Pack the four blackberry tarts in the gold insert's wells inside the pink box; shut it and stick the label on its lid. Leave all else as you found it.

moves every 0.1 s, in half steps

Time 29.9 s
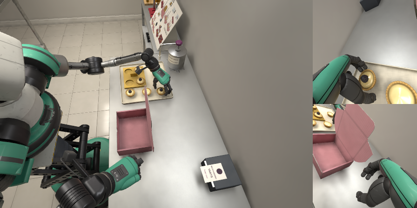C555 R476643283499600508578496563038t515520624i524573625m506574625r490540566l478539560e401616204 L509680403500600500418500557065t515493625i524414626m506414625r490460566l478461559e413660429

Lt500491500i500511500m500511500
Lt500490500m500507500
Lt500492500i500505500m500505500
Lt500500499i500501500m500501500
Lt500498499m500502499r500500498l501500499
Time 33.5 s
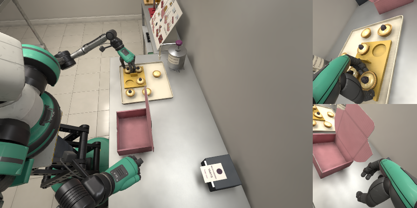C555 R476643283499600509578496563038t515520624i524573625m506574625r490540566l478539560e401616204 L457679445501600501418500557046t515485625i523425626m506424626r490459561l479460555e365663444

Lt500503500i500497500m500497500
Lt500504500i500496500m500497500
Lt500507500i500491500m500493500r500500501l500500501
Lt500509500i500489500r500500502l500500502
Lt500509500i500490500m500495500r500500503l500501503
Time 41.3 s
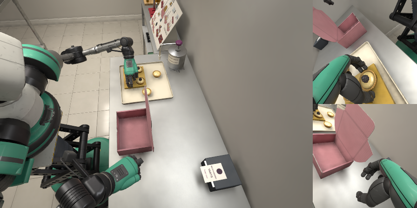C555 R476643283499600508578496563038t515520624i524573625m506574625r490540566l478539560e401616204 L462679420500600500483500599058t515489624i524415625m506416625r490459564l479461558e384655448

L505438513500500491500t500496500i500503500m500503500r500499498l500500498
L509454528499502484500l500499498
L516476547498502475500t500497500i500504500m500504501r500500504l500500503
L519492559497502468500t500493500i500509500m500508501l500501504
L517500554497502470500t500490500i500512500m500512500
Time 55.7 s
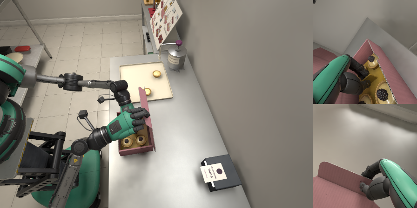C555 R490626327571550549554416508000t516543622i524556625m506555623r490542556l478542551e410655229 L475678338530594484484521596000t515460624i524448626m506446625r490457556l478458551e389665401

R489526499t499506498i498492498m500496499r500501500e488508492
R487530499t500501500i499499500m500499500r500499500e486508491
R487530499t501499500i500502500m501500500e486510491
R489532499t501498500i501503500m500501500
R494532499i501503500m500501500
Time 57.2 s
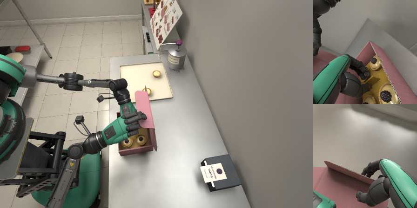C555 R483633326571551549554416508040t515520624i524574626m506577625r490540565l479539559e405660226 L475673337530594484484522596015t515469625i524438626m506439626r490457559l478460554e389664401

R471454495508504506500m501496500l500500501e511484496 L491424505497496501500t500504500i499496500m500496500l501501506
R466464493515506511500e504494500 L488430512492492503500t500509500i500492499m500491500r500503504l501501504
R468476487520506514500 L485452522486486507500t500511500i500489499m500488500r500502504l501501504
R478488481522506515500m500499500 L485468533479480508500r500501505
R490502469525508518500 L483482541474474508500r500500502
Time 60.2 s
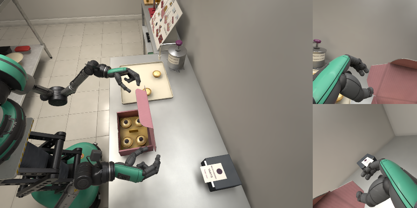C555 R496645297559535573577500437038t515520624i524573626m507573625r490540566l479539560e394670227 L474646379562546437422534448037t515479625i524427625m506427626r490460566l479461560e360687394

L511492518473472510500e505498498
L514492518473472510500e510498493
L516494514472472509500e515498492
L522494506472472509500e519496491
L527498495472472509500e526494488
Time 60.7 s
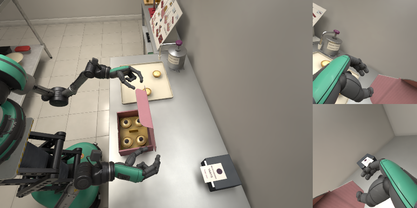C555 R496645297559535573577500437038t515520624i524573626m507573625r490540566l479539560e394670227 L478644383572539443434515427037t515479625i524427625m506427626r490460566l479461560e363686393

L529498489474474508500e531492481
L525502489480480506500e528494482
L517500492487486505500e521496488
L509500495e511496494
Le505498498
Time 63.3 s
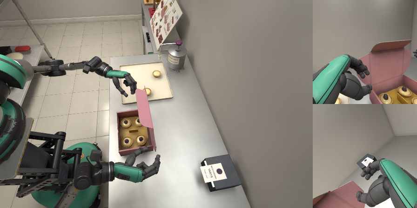C555 R496645297559534573577500437038t515520624i524573626m507573625r490540566l479539560e394670227 L469649371543566438414550493022t515471624i524434625m506435626r491460566l479461560e356664429

L486506478529528494500
L486506478528528493500
L486508478528530493500
L488506479528530493500
L488506479528530493500
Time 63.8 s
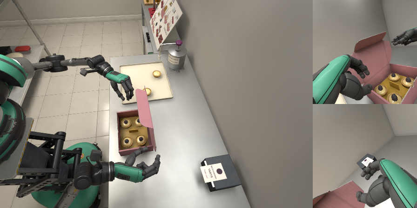C555 R496645297559535573577500437038t515520624i524573626m507573625r490540566l479539560e394670227 L466651366533578446420553527022t515471624i524434625m506435626r491460566l479461560e360658432

L489506475528530493500
L490506473528530493500
L497506470529528494500
L504506467529528494500
L511506461528528493500
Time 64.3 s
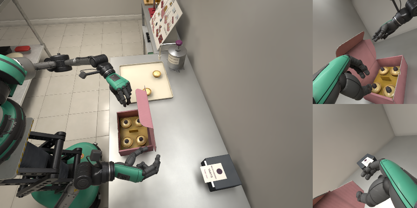C555 R496645297559535573577500437038t515520624i524573626m507573625r490540566l479539560e394670227 L464653361526587458432548555022t515471624i524434625m506435626r491460566l479461560e369656429

L515508458528530493500
L515508458528528491500
L515506458528528491500
L515506458528528493500
L515506458528528493500
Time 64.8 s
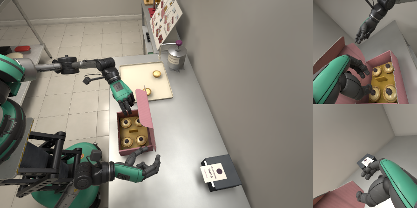C555 R496645297559535573577500437038t515520624i524573626m507573625r490540566l479539560e394670227 L468655350523594475454534582022t515471624i524434625m506435626r491460566l479461560e382653422

L515508458528528493500
L516508457528528493500
L515508458528528493500
L514510460528528493500
L513522468522522495500
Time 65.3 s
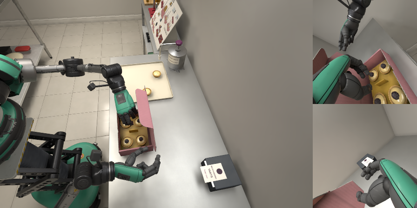C555 R496645297559535573577500437038t515520624i524573626m507573625r490540566l479539560e394670227 L471658340525596492478514597022t515471624i524434625m506435626r491460566l479461560e394647412

L511534476515516496500
L510544489508508497500
L506544496504504497500
L504532502
hold
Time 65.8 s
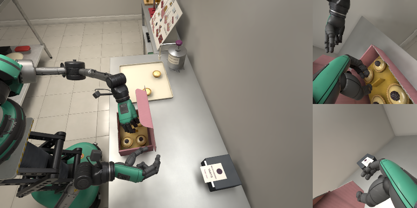C555 R496645297559535573577500437038t515520624i524573626m507573625r490540566l479539560e394670227 L474667337527596497486507599022t515471624i524434625m506435626r491460566l479461560e396649408

L500500500
hold
hold
hold
L501518503
L505534504
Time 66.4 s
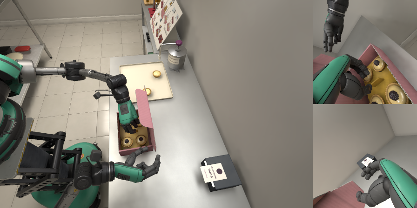C555 R496645297559534573577500437038t515520624i524573626m507573625r490540566l479539560e394670227 L474669338527596497486507599022t515471624i524434625m506435626r491460566l479461560e396649408

L505542504500502500500
L504532502500502500500
L500528500
L500522500
L500514500
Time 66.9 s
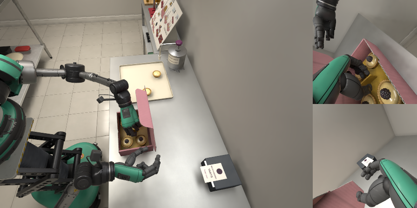C555 R496645297559535573577500437038t515520624i524573626m507573625r490540566l479539560e394670227 L474677338526596497487507599022t515471624i524434625m506435626r491460566l479461560e394652407

L500504500
hold
Lt500498500i500502500m500504499
Lt500496500i500505500m500506499
Lt500496500
Lt500496500i500505500m500504500
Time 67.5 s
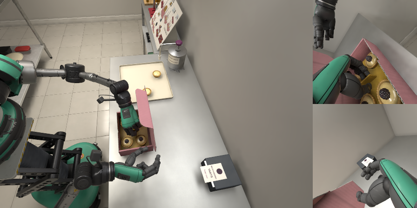C555 R496645297559535573577500437038t515520624i524573626m507573625r490540566l479539560e394670227 L474677338526596497487507599014t515468624i524438625m506440625r491460566l479461560e394653407

Lt500497500i500505500m500504500
Lt500497500i500505500m500504500
Lt500496500i500505500m500504500
Lt500496500i500505500m500504500
Lt500496500i500506500m500499500
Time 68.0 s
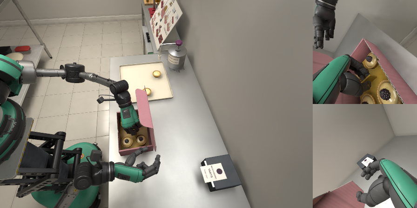C555 R496645297559535573577500437038t515520624i524573626m507573625r490540566l479539560e394670227 L474677338526596497487507599003t515463624i524445626m506445625r491460566l479461560e394653407

Lt500496500i500500499
Lt500497499i499503499m500503499
Lt501491497i498506497m500507498r499499498l500499498
Lt501486494i497510496m500509496r500500497l501500497
Lt502485494i498510496r500500497l501500497
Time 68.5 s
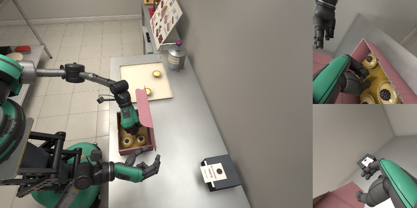C555 R496645297559535573577500437038t515520624i524573626m507573625r490540566l479539560e394670227 L474677338526596497487507599000t515461624i523447625m507446625r490460564l479461558e394653407

Lt502484494m499508497r500500497l501500497
Lr500500497
Lr500500497l500500498
L499496502m499507496r500500497l500500498
L500494500
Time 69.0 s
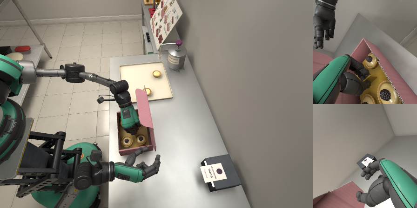C555 R496645297559535573577500437038t515520624i524573626m507573625r490540566l479539560e394670227 L474677338526596497487507599000t515461624i524447625m506447625r491460560l479461554e394653407

L505494498500496500500r500499497l500499498
L511496494500494500500
L509500495500494500500
L504502497t501488496i498507498m500505498
Lt500496499i499502499m500502499
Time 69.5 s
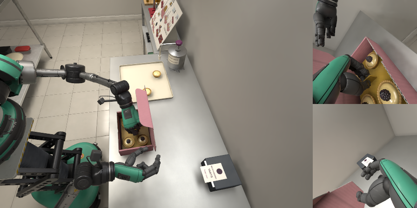C555 R496645297559535573577500437038t515520624i524573626m507573625r490540566l479539560e394670227 L476677337526596498483507598000t515461624i524447625m506447625r491459557l479460552e395652406

Lt500501500i500499500m500499500r500500501
Lt500501500m500499500
Lt500502500i500498500m500498500
Lt500502500i500498500m500498500
Lt500505500i500493500m500494500r500500501l500501501
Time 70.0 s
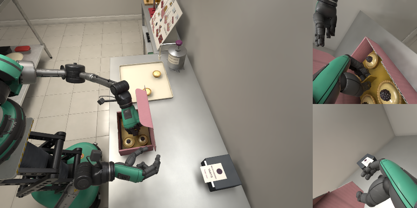C555 R496645297559535573577500437038t515520624i524573626m507573625r490540566l479539560e394670227 L476677337526596498483507598005t515464624i524445626m506444625r491459558l479460552e395652406

Li500493500m500494500r500500503
Lm500495500r500501503l500501505
hold
Lr499500502
Lr499500502l500500502
L498496499r500500502
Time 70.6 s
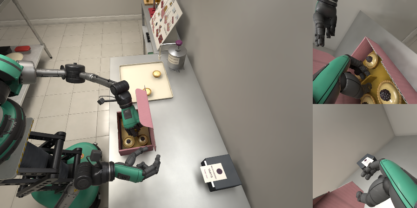C555 R496645297559535573577500437038t515520624i524573626m507573625r490540566l479539560e394670227 L476677337526596498483507598015t515468624i524438626m506438625r490460562l478461557e395652406

L496470500r500500502l500500502
L494440499t500503500i499498500m500498500r500500502
L492422503497498501500t500508500i499492500m500492500r500500502l501500501
L489428508495494502500t500511500i500489500m500489500r500500502e504472515
L486448520488486503500i500492500
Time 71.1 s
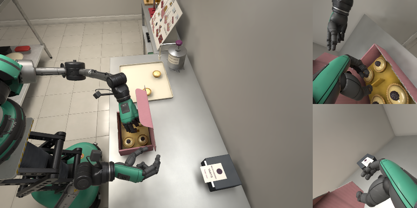C555 R496645297559534573577500437038t515520624i524573626m507573625r490540566l479539560e394670227 L475666337526596497482508598026t515473624i523433626m506433625r490460565l479461559e396648408

L486466531480480504500
L482480538475476506500
L483482541473474505500
L482486543472472507500
L482486543472472507500
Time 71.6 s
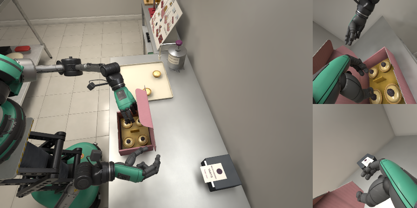C555 R496645297559535573577500437038t515520624i524573626m507573625r490540566l479539560e394670227 L471658346524595482462526589038t515480624i524427626m506426625r490460566l479461560e387651417

L482486543472472507500
L482484543472472507500
L481486542472472507500
L481486542472472507500
L482486543472472507500
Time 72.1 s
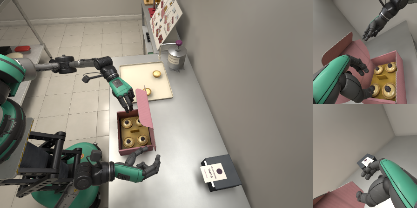C555 R496645297559534573578500437038t515520624i524573626m507573625r490540566l479539560e394670227 L467655355525591468442541571038t515480624i524427626m506426625r490460566l479461560e374655426

L485486542471472506500
L489488537471472504500
L494490532473472505500
L503492528472472507500
L509492524472472507500
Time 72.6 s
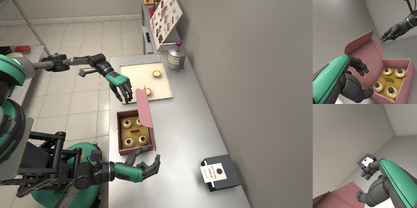C555 R496645297559535573577500437038t515520624i524573626m507573625r490540566l479539560e394670227 L464651364530583453426551543038t515480624i524427626m506426625r490460566l479461560e362657431

L512494521472472507500
L512492521472472507500
L510494520472472507500
L510492520473470505500
L510494520473472505500
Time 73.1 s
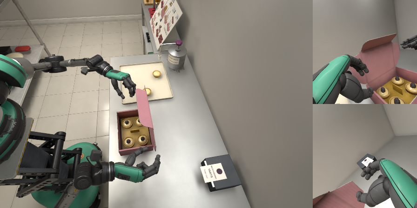C555 R496645297559535573577500437038t515520624i524573626m507573625r490540566l479539560e394670227 L467649369538573443416552511038t515480624i524427626m506426625r490460566l479461560e357660431

L512492521471472504500
L512494521472472507500
L511494518472470507500
L511494518472470507500e497536472
L511494518472472507500e500538467
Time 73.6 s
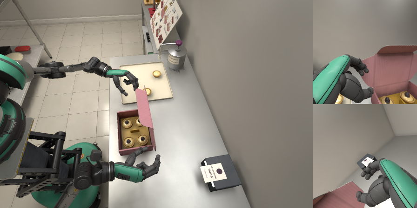C555 R496645297559535573577500437038t515520624i524573626m507573625r490540566l479539560e394670227 L471647375551560438415545474038t515480624i524427626m506426625r490460566l479461560e355668426

L511492518473472505500e503538460
L511492518473472505500
L511492518473472505500
L511494518472472507500
L511492518471470506500
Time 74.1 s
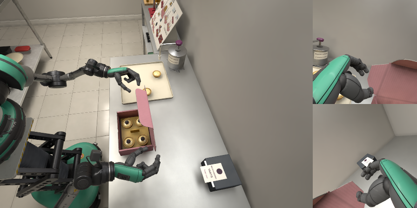C555 R496645297559535573577500437038t515520624i524573626m507573625r490540566l479539560e394670227 L475645380563548439423531445038t515480624i524427626m506426625r490460566l479461560e357677415

L512492517471470506500
L515492511473472505500
L520494505473472505500
L526498497473472505500
L528500491475472506500
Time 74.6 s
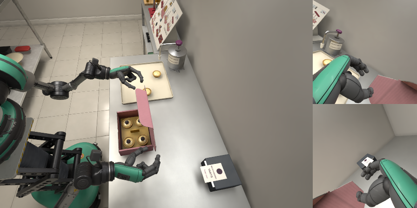C555 R496645297559535573577500437038t515520624i524573626m507573625r490540566l479539560e394670227 L479644383575537446438511422038t515480624i524427626m506426625r490460566l479461560e363683400

L525500489480478506500
L519498491485484504500e526502468
hold
hold
hold
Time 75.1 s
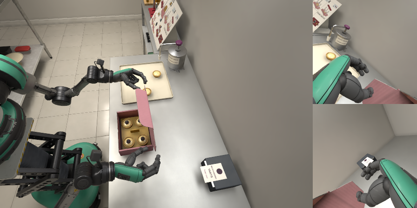C555 R496645297559535573577500437038t515520624i524573626m507573625r490540566l479539560e394670227 L484644381580534451448500415038t515480624i524427626m506426625r490460566l479461560e368684392

L500500500500500500500
hold
R507498512500498500500t500504500i500496500m500496500 L504500491500498500500t500496500i500504500m500505500e504498500
R520496533500494500500t500505499i500496499m500497499r500500499l500500499 L510498478500496500500t500493499i500504499m500503499r500499500e512492503
R524496549501492498500t500501500i500497500m500498500r499500500l501500500 L517498468500494500500t500497500i500503500m500502500e517490501
R516498547t500503500i500495500m500496500r499500500 L518498466t500496500i500505500m500505500e520490500
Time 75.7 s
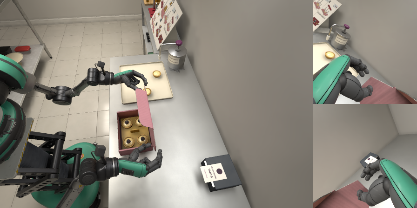C555 R499644303557534575579500439031t515524624i524569625m507570625r490540566l479539559e398670231 L485644378582534453450500413030t515475624i524431625m506430625r490460566l479461560e370683393

R502500534r500500501 L512500470m500504500e514494502
R493498521t500503500i500496500m500495500r501500500 L502498477t500496500i500504500m500505500e506498501
R490498511t500503500i500498500 L496498485t500496499i500503499m500502499
Rt500503500 Lt501489497i499506498m500505498r500500498l500500498
Rt500506499i499496499m500497499r500500499l500500499 Lt502482494i499510497m500509497r500500497l500500497
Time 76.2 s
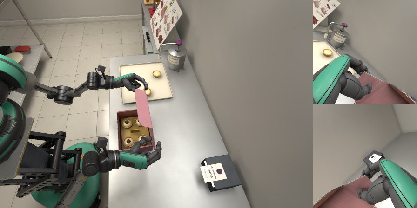C555 R498644308557534575580500440023t515527624i524565626m507565625r490540566l479539560e399671234 L487644373582534454451500413019t515470624i523436625m506435625r490459566l479461560e372682392

Rt500501500i500499500m500499500r499500500l499500500 Lt502483495r500500497l501500497
R500498500t500503500i500495500m500496500 Lt501491497r500500497l501499497
Rt500502501m500496501 Lt500494498m500505498r500500497
Rt500503500i500495500m500496500l501500500 Lt500492497i499505499m500507497r500500497l500500498
Rt500504500i500501500m500495500 Lt501491497r500500497l500500498
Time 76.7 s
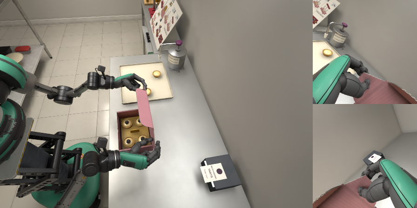C555 R498644308557534575580500440013t515532624i524559626m507560625r490540566l478539560e399671234 L487644373582534454450500413001t516459621i523444623m506441623r490460561l479460555e372682392

Rt500504500m500495500 Li499505499m499507498l500500498
Rt500504500m500495500 Lt501490497i500505499m499507498r500499497l500499498
Rt500504500m499500500 Li500506499l500499498
Rt500504500 Lt501489496i499506498m500508497
Rt500504499i500497499m500495498 Lt501488496i499506498r499499499l500499499
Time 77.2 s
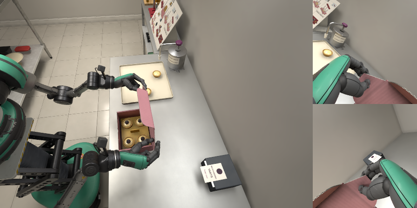C555 R498644308557534575580500440008t515536624i524561626m506558626r490540566l479539560e399671235 L486644373582534453450500413000t516459622i523445624m506442623r491459557l479459552e372682392

Rt501510496i499493498m500490496r500500497l500501498 Lt501487495i499506498
Rt502517493i498490497m499487494l501500497 Lr499499499
Rt502518492m499488494l501500497 Li499507498m499508497r500499499
Rm499488494r500500497l501500497
Rt502517493
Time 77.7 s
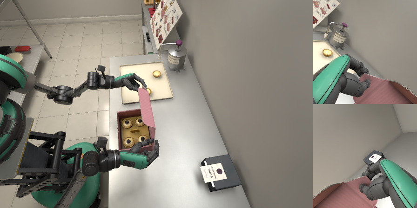C555 R498644308557534575580500440000t515540623i522554624m507554625r490540563l479539556e399671234 L486644373582534453450500413000t516459622i524446624m506444624r490457556l478458551e372682392

Rr500500497l500500498 Lt501486495i498507497
R501500498r500501497l500500498
Rt502518493l500501498
R498500499499502502500r500501497l500501498 L499500497500498500500
R485500504499514502500 L489500490500486500500e501502494
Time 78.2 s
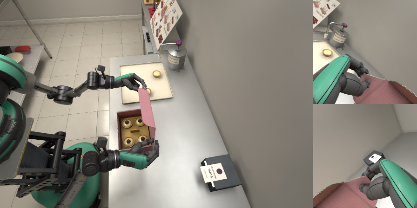C555 R498644308557534575580500440000t515540623i522554624m507554625r490541559l479540553e399671235 L486643373582534453450500413000t516459622i523446624m506444624r490457556l478458551e372682392

R472500507499526502500 L478500481500476500500e502502492
R469498510500524500500t501517493i500496498m498488494r500501499l500501499 L475500477500478500500e504498495
R475498511502514501500 L483500479500486500500e506496501
R481500513502510501500 L490500480500490500500e508494502
R482500516500510500500i499497499r500501499l500501499 L489500477500490500500t500486494i499508497m500508497e510496498
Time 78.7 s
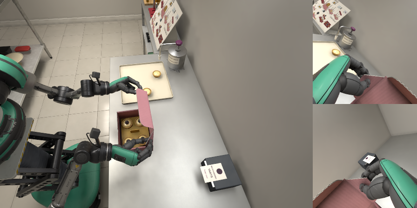C555 R493644309567535566570500429000t515541623i523553623m505554625r490542557l478541551e399675241 L482643369588534466463501407000t516458622i523446624m506444623r490457556l478458551e373682392

R476502518501512498500 L485502475498488499500e507496494
R472504518501512498500 L481504474498488499500e506498496
R467508518503512499500 L478508472498488499500m499505498e504498500
R466510517503512499500 L476510471499488497500e502502496
R467512518504510497500 L480512471499490497500e501502494
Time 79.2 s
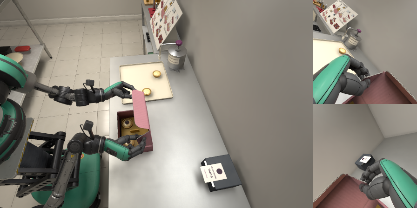C555 R487645312575533558561500421000t515541623i522554623m505553624r490542556l478542551e397678246 L477645364592533476475500403000t516458622i524446624m506446623r490457556l478458551e374682391

R474512519503506499500 L485512471499494497500e501500494
R483510517503502499500 L491508481e501498498
L498504490500500500500
hold
hold
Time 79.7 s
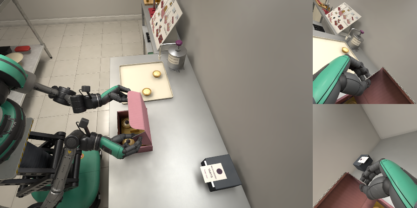C555 R483646313578531555557500418000t515541623i522554623m505554625r490542556l478542551e396679248 L475646361593531480479500402000t517459623i524445624m505446623r490457556l478458551e374682390

R498504514 L502502490t499484493i498510497m500504499
R496504518499496502500t500516493i500495499r500501500 L503502488
Rm500489495
hold
hold
hold
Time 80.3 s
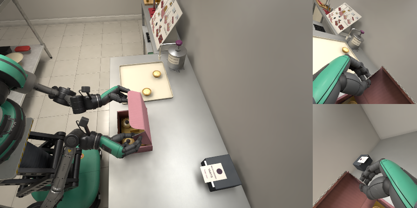C555 R483646314578531554557499418000t516541623i523555624m506555625r490543556l478542551e396679249 L475646360593531481480500402000t517459623i524444625m505446624r490457556l478458551e374682390

R478520510503498499500e486508491 L484520488500506500500
R459536507504500497500t498516494m499487494e466516482 L463538485499510497500
R449550505504500495500e455520474 L455552483498510495500
R458550505504496495500 L463552485498506495500
R468554503504496497500t500515494m499485492 L475554488498504495500i497512495
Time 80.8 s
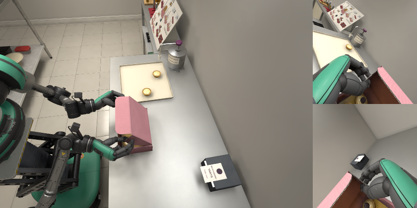C555 R475653313581526553555499416000t514542623i524556624m507556627r490543556l478542551e388683244 L467653359594526478477500403000t516459623i525444626m505445625r490457556l478458551e364686394

R478552501504494497500 L481552493500504496500
R483548499503496499500 L486548498499504497500
R488540497503496499500 L489540499498504499500e471502520
R495526497 L496526498i496513494
R498514499t503516494m495484492
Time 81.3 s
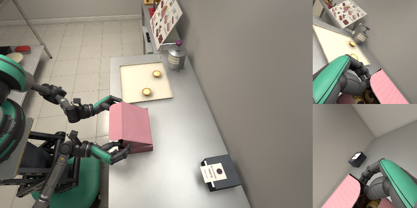C555 R471662312581522554555499417000t513540623i524555624m510556626r490543556l478542551e381684239 L462662359595522477477500403000t514459623i523445624m505445625r490457556l478458551e355687397

hold
Lt503484493i498511496
Rt504517493
Rt504513495i499497499m498488494 Lt502492497i499505498m500502499
Rt504510496i499498499m498490494 Lt499500500i500500499m500501500
Rt503508497i499499499m498491495 Lt500501500i500499500m500499500
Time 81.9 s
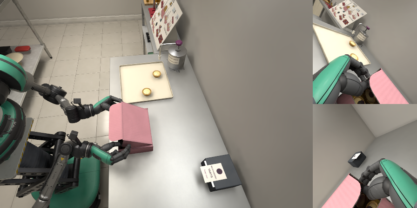C555 R471662312581523554555499417000t514540623i523555624m507555626r490543556l478542551e380684239 L462662359595523477476500403000t514460623i523445624m505445625r490457556l478458551e355687397

Rt503507498i500499500m499491496 Lt500501500i500499500m500498500
Rt502506498m499492497 Lt500501500i500498500m500497500
Rt502505499i500499500 Lt500502500i500498500m500497500
Rm499493497
Ri499500500 Li499499500
